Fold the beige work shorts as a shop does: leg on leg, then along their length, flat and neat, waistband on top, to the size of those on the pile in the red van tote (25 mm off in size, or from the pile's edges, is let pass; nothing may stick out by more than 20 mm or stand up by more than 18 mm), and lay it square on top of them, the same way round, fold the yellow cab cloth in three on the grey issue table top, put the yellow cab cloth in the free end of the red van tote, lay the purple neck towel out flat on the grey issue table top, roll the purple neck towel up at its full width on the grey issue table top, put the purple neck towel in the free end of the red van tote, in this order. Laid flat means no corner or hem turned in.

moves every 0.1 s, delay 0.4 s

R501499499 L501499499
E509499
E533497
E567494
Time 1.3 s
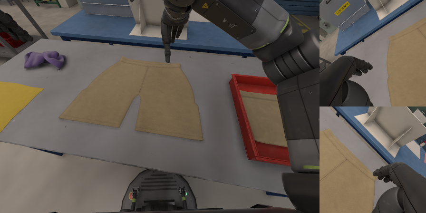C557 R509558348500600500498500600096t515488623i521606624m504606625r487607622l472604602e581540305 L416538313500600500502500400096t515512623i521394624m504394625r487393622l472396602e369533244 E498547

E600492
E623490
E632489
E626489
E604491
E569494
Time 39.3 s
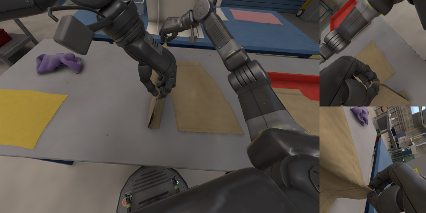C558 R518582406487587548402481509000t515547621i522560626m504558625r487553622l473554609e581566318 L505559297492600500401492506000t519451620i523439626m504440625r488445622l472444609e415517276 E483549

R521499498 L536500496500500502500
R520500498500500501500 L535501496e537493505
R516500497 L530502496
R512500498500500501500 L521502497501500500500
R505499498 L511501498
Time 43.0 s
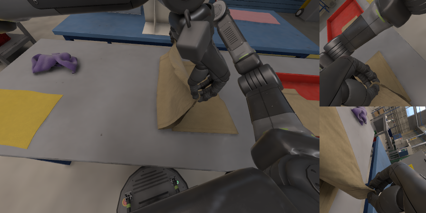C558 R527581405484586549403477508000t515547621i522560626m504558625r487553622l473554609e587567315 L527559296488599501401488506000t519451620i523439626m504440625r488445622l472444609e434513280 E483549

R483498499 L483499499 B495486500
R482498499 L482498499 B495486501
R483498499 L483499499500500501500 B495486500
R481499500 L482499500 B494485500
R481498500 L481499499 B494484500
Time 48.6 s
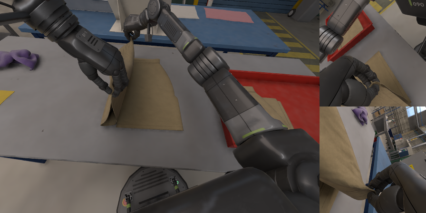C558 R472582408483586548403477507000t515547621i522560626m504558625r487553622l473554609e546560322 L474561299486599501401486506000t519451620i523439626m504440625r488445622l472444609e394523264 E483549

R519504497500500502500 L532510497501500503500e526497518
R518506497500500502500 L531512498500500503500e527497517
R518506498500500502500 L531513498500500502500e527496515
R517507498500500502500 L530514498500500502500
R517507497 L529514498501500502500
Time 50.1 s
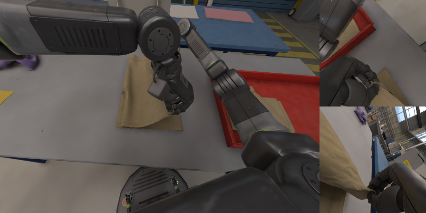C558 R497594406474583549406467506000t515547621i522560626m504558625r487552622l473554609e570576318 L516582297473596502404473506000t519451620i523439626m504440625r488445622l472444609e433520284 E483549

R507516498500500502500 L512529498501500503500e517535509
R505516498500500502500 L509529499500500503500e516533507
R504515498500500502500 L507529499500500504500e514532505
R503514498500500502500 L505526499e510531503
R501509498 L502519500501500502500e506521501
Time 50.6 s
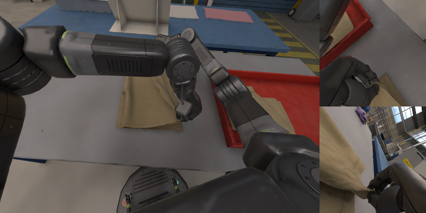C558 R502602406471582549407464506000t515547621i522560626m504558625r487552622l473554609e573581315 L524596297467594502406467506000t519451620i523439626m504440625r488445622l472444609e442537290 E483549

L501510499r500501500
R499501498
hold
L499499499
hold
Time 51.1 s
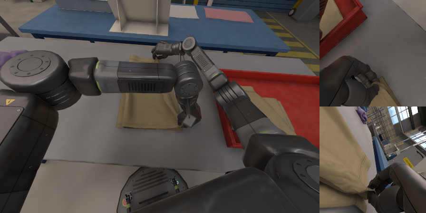C558 R503609406469582549408461506000t515547621i521560626m504558625r487552622l473554609e573585314 L527608298463593502407463506000t519451620i524439626m504440625r488445622l472444609e446548291 E483549

R500499499
R500500499 L499500498
R500501500
R501502500 L499500498e499507500
R501502500t501505498r500501500 L499500498t500480489i496519493r500499500e499509500
R501500499t501499501i499493498m501497499r500503500l500503500 Lt498492497i497513496m500507498r500498500l500498500
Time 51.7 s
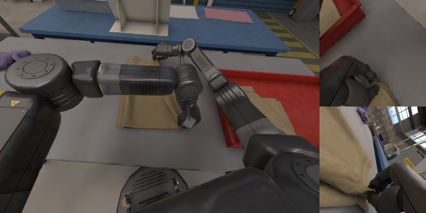C558 R504609406469582549408461506000t515547621i521560626m504558625r487552622l473554609e573585314 L527609297463593502407463506000t519451620i524439626m504440625r488446622l472444609e446548291 E483549

R501499498t500489503i499499499m500501500r500508500l500506500 L501499498t497510503i498504499m500500499r500494500l500494500
Rt500486503i500501499m500503500r500508500l500506500 Lt497516504i500501499m500498500r500493500l500493500
R502499499t500486502i500503500m500505500r500507500l500507500 Lt496518503i500499499m500496499r500493500l500493500
Ri500505500m500505500r500505500l500506500 L501499499t497515501i500496500m500496500r500495500
R501498499i500504500r500504500l500505500 L502499499t499507500i500496500m500496500r500496500l501496500
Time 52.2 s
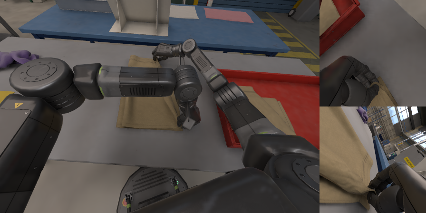C558 R504610406469582549408461506000t515543623i521559626m504558625r487555622l473557609e573585314 L527609297463593502407463506000t518453621i521438626m504441626r488444622l472442609e446551291 E483549

R501497498t500497500i500506500m500504500r500504500l500505500 L502498499i500496500m500497500r500496500l501496500
R502497498t500497500i500504500m500504500r500504500l500505500 L502498499t501502500i500495500m500495500r500495500l500495500
R502498499t500496500i500504500m500504500r500505500l500505500 L502498499l500496500
R504497499t500496500m500503500l500504500 L505498498t500504500i500496500m500496500r500496500l500496500
R506495498t500496500i500503500m500503500r500503500l500503500 L508496498
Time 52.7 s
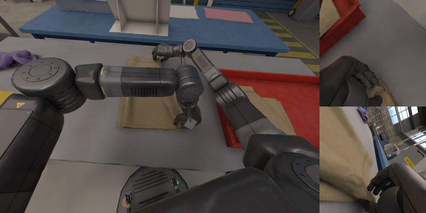C558 R505610406469582549408461506020t515529625i521565625m504564625r487565622l473566609e573585313 L528609297463593502407463506022t515473624i521435625m504435625r488435622l473433609e447551291 E483549

R510491497t500496500i500503500m500504500r500503500l500503500 L511492498t500503500i500497500m500497500r500497500l500497500
R513488496m500503500 L513488498
R514485496500501500500t500497500i500503500m500503500r500503500l500503500 L511486498500499498500t500503500i500497500m500497500r500497500l500497500
R514483495498503498500 L506484499500497495500
R513481494496504496500t500496500i500503500m500503500r500504500l500504500 L500482500500495492500t500504500i500497500m500497500r500497500l500497500
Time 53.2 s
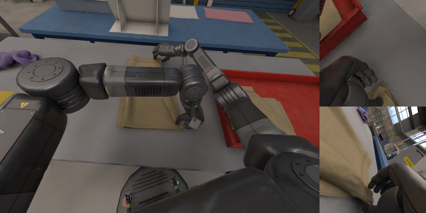C558 R508609406469582549408461506031t515524625i521570625m504570625r487570622l473573609e575585313 L531608297463593502407463506032t515477624i521430625m504430625r488429622l473427609e450550291 E483549

R512478492495505495500 L497480501501493490500
R512476489495506495500t501496500i500503500m500503500r500503500l500503500e520483500 L495478502501492489500t500504500i500497500m500497500r500497500l500496500e478492499
R513473486495507494500l500502500 L493475503500492489500e475484498
R512474486495506495500t500498500i500503500m500503500r500502500l500502500 L492476503500493490500i500497500m500497500r500497500e476483497
R509478488496504496500 L492480502500494492500t500501500l500499500e479489497
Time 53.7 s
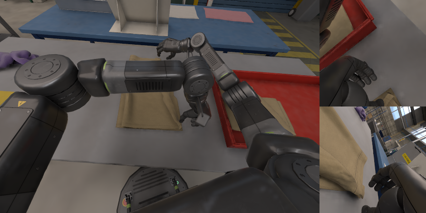C558 R515602403474585547407465512040t514519625i521574625m504574625r487575622l472577609e582582312 L534601297471596500404471500040t515481624i521426625m504426625r488425622l473423609e448549291 E483549

R505485492497503497500t500499500i500501500 L493487501500496495500i500499500
R503492496 L496493501500498497500
hold
hold
hold
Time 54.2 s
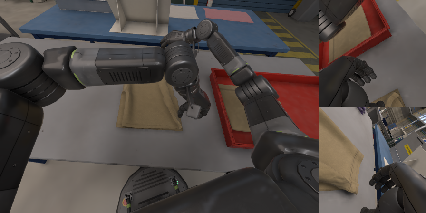C558 R520591398485589542406474522046t515516625i521578625m504578625r487578622l472580609e590574312 L532591299485599498402485489047t515483624i521422625m504422625r488422622l472420609e437543290 E483549

R504495494499500500500 L489495502500498499500e491493498
R510491488498500499500 L478490505501495498500e479491495
R518486481496501498500 L463484511501492497500e462490490
R523483475494502498500 L454481513501490496500
R525483473493502498500 L448480516501488496500
R524484473493502498500 L449481515501488496500
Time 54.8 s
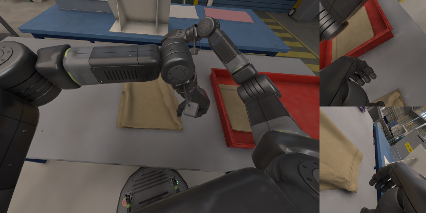C558 R522590397486590541406474523047t515516625i521578625m504578625r487578622l472580609e592573311 L530589299487599498402487488047t515484624i521422625m504422625r488422622l472420609e433540289 E483549

R522486474493501497500 L450484516502488496500
R520488474493501497500 L451486517502488496500
R516491475493502497500 L451490517501488496500
R513494475493502498500r500501500l500501500 L453493517501488496500t500501500l500499500e466503476
R510497475494502498500 L454496517501487498500e471500477
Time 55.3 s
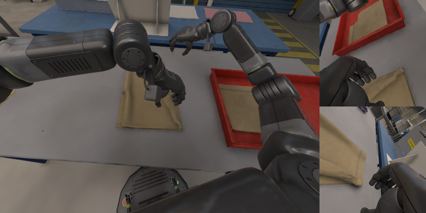C558 R533583385490594533406480528047t515516625i521578625m504578625r487578622l472580609e603569306 L508581307494600498405494470047t515484624i521422625m504422625r488422622l472420609e410539281 E483549

R508498476494501498500t500499500i500501500 L455498518501486499500i500499500r500499500
R507498476494501499500 L456499518500485500500
R506499476494501499500t500499500m500501500r500501500l500501500 L457500518500484500500t500501500m500499500l500499500
R506500476494502499500 L457500518500484500500
R505501476494502498500t500499500i500501500 L458500518500484501500i500499500r500499500
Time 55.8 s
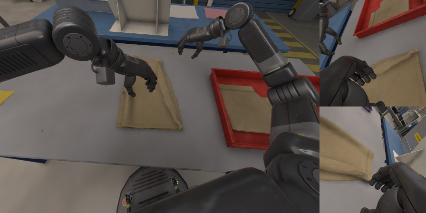C558 R540581373494597523406487532047t515516625i521578625m504578625r487579622l472581609e610566301 L486578316500600500413500451047t515484624i521422625m504422625r488422622l472419609e394541269 E483549

R505501476494502498500 L458500519500484501500
R504502477495502499500t500499500m500501500r500501500l500501500 L459500519500484501500t501501500m500499500l500499500e490498487
R503503478495501499500 L460501519500484500500e491498488
R503504478494501499500t500499500i500501500 L461501519501484500500t500501500i500499500r500499500
R502505478494501499500 L462503520501484500500
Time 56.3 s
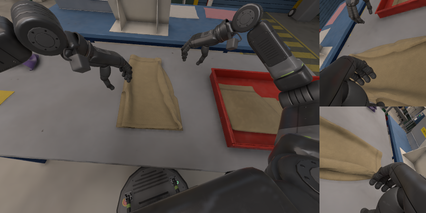C558 R543581362497599513407492536049t515515625i521579625m504579625r487579622l472581609e616565296 L465578325500600500429500430049t515485624i521421625m504421625r488420622l472418609e386542261 E483549

R501506479495502499500 L464503519500485500500
R499506482496502499500 L470503516500488500500
R499505486496501499500 L478502512500491500500
R499502492 L488501506500495500500
R500500496
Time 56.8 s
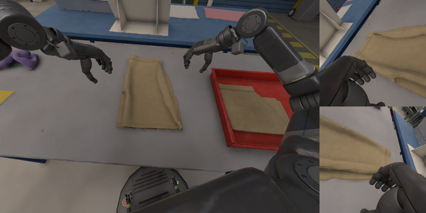C558 R545583351499600504408497539051t515514625i521580625m504580625r487580622l472582609e620563291 L447579335500600500450500413051t515486624i521420625m504420625r488419622l472418609e382542256 E483549

hold
hold
hold
R492500494500497499500
R483501489500494498500
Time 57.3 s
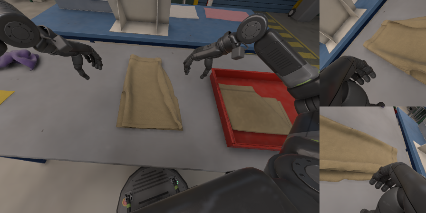C558 R545585347500600500408500540051t515514625i521580625m504580625r487580622l472582609e621563290 L439581340500600499460500408051t515486624i521420625m504420625r488419622l472418609e382543256 E483549

R472503482500490497500e487504515
R466504478500487496500
R465506476500485496500
R466507476500484496500
R470508478500484496500
R473509479500485496500
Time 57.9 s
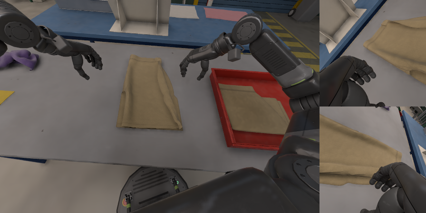C558 R538587342503600500405502531051t515514625i521580625m504580625r487580622l472582609e617565294 L439580340500600499460500408051t515486624i521420625m504420625r488419622l472418609e382543256 E483549

R476509481500485496500
R479510481500485496500
R482511483500485496500
R486512484499485496500
R490512486499485496500
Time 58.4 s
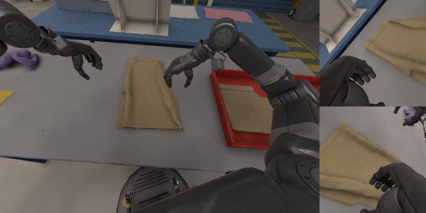C558 R524591332510600501401509506051t515514625i521580625m504580625r487580622l472582609e607569303 L439581340500600499460500408051t515486624i521420625m504420625r488419622l472418609e382543256 E483549

R494512488499486497500
R498514489500491498500
R501517490
R503520490
R504520491
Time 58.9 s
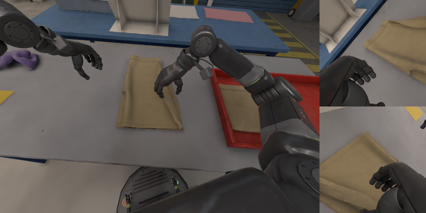C558 R517597325516599504403516481051t515514625i521580625m504580625r487580622l472582609e599572308 L439580340500600499460500408051t515486624i521420625m504420625r488419622l472418609e382543256 E483549

R505517493
R507512495
R509507498
R512503499
R514500500
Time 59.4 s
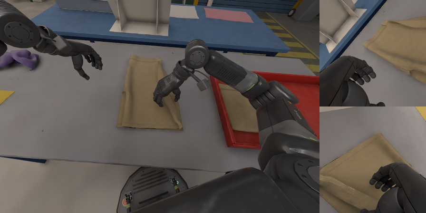C558 R517606321517598504405517476051t515514625i521580625m504580625r487580622l472582609e602576305 L439580340500600499460500408051t515486624i521420625m504420625r488419622l472418609e382543256 E483549

R516500500
R517500501
R517499501
R517498501
R518498502
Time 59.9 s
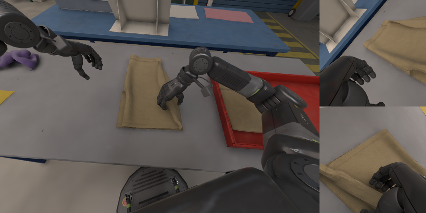C558 R523609320517598505405517476051t515514625i521580625m504580625r487580622l472582609e607575301 L439580340500600499460500408051t515486624i521420625m504420625r488419622l472418609e382543256 E483549

R516498502
R513498504
R507498505500501500500
R503499507501502500500
R501499509502503500500
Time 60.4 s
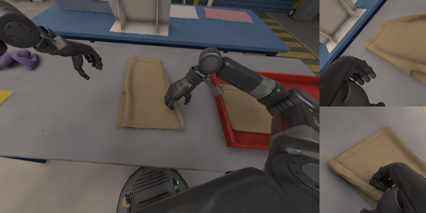C558 R531609321517598504405517476051t515514625i521580625m504580625r487580622l472582609e614573296 L439581340500600499460500408051t515486624i521420625m504420625r488419622l472418609e382543256 E483549

R500498512502504500500e499497502
R499498516502505500500
R498498519502505500500
R496499521502505500500
R495499522502504501500
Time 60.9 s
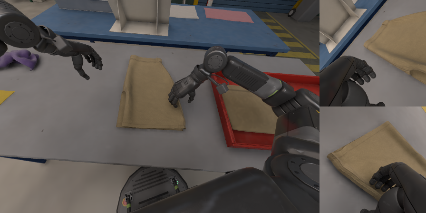C558 R534609325517598505404517479051t515514625i521580625m504580625r487580622l472582609e615572295 L439581340500600499460500408051t515486624i521420625m504420625r488419622l472418609e382542256 E483549

R494499520502504501500
R495499515
R497498508
hold
hold
